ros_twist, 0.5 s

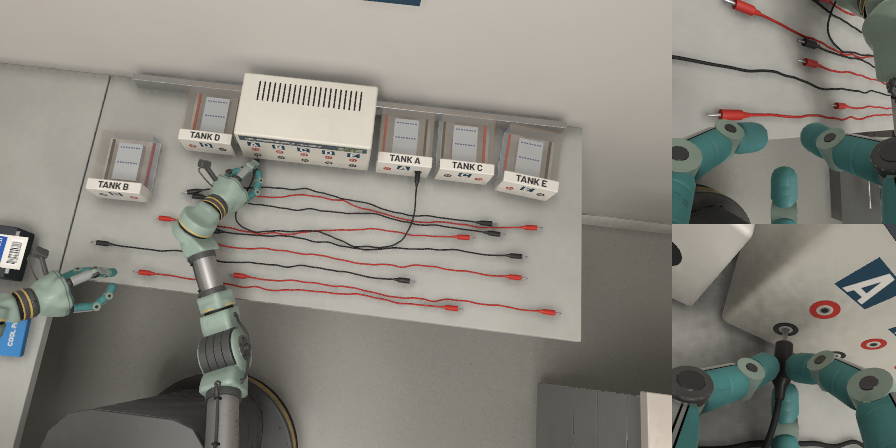R 795 -111 38, 80 -35 -49, -23 -93 29, 9, tips 0 -12 146, 9 5 146, -12 8 146. L 477 144 131, 48 -60 -64, 41 -50 77, 26, tips 0 21 147, 18 -10 147, -18 -10 146. Base. Camera 372 -370 1242, 25 3 -97, 12 -99 0

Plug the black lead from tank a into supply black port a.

right_twist: {linear: {x: 0.014, y: 0.002, z: 0.000}, angular: {x: 0.00, y: 0.00, z: 0.00}}
right_gripper: {position: 0.000}
right_thumb: {thumb_x: 0.000, thumb_y: 0.000, thumb_z: 0.000}
right_index: {index_x: 0.000, index_y: 0.000, index_z: 0.000}
right_middle: {middle_x: 0.000, middle_y: 0.000, middle_z: 0.000}
left_twist: {linear: {x: 0.000, y: 0.000, z: 0.000}, angular: {x: 0.00, y: 0.00, z: 0.00}}
left_gripper: {position: 0.025}
left_thumb: {thumb_x: 0.000, thumb_y: 0.000, thumb_z: 0.000}
left_index: {index_x: 0.000, index_y: 0.000, index_z: 0.000}
left_middle: {middle_x: 0.000, middle_y: 0.000, middle_z: 0.000}
cmd_vel: {linear: {x: 0.000, y: 0.000}, angular: {z: 0.000}}
